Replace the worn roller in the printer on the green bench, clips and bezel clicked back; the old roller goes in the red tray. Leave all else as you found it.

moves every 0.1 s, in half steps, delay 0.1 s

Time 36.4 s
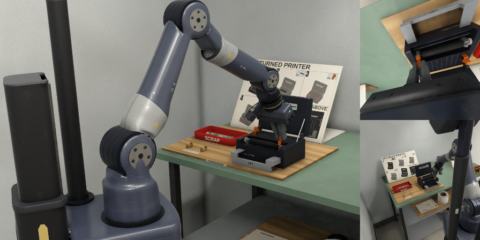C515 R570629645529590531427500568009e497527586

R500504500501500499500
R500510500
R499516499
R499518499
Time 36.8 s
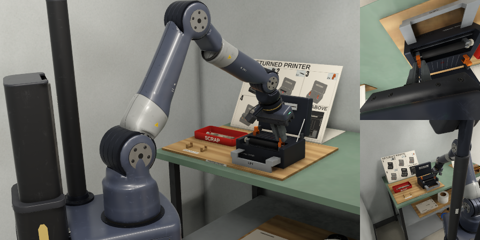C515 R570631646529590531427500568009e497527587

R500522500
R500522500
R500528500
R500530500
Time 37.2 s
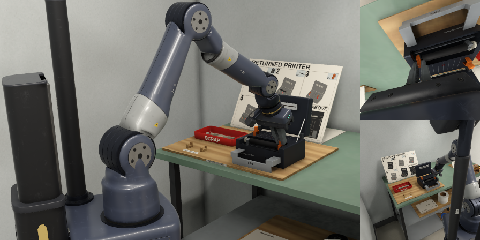C515 R570633646530590532427500568009e498528587

R501526499
R501512499
R501500499
R500496497
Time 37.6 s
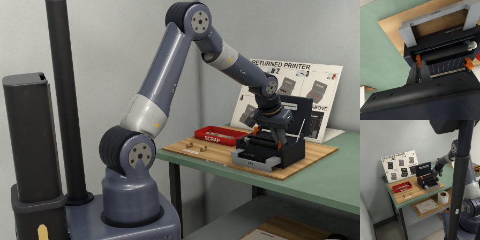C515 R570633646530590532426500568009e498528587

hold
hold
R501496499500500500514
hold
hold
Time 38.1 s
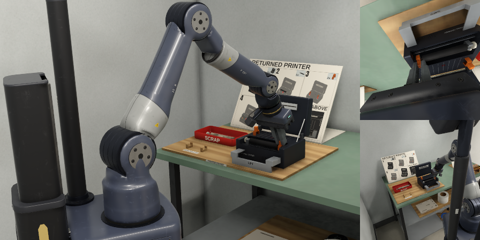C515 R570633646530590532426500568015e498528587

R497498497
R493486495
R486466494
R475460512
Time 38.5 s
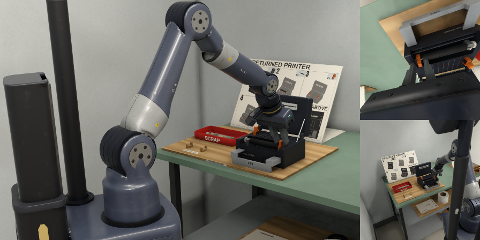C515 R569630645530590532427500568023e496526585

R463468548
R455480577
R451486586
R453492584
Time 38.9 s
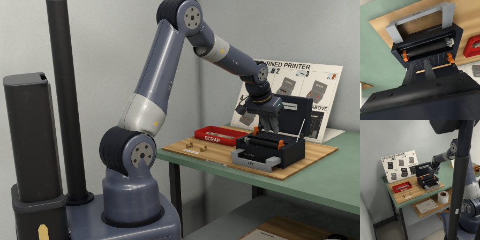C515 R561624658530590532427500568023e491526591

R453498585500502503500
R463500567
R483500529
hold
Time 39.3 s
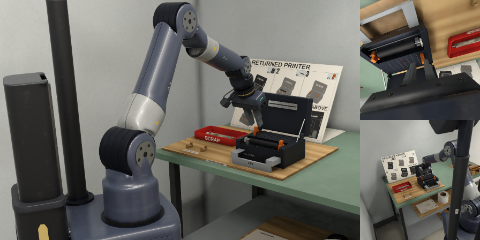C515 R552624674529591531427500569023e489529598

hold
hold
R503506503
R504514507
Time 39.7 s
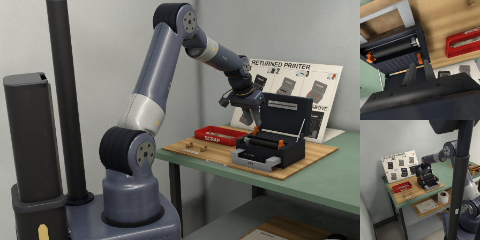C515 R552624674529590531427500568023e489529598

R507518507
R507516505
R504510502501500499500
hold
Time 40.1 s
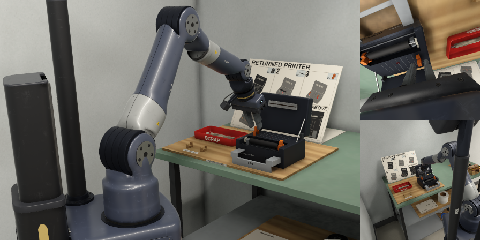C515 R554628676529590531427500568023e491531600

hold
R499498499500500500477
hold
hold
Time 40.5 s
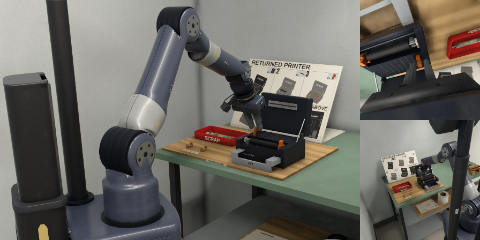C515 R554629676529590532427500568015e491531601

R499498496
hold
hold
hold
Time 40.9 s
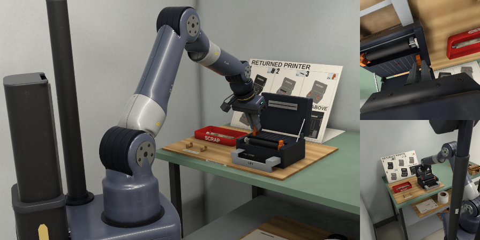C515 R554629676529590531427500568009e491531600

hold
R495488491
R488480484
R473484468
R461496455
R468508462
